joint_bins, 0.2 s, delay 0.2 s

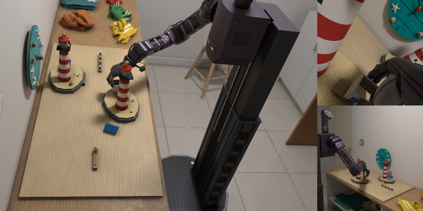R joints 17 36 -43 106 16 -62 37, 462 -132 84, 0 -1 -100, 98 19 0, 33, tips 12 15 104, 20 61 105, 5 61 105, -9 36 47, -18 35 43. Torso joints 803. Base. Camera 571 1102 1032, -20 -74 -64, -98 12 17

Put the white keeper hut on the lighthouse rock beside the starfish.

127 124 126 125 124 130 129 58 128 128 128 128 128 128 128 128 128 128 128 128 128 128 128 128 128 128 128
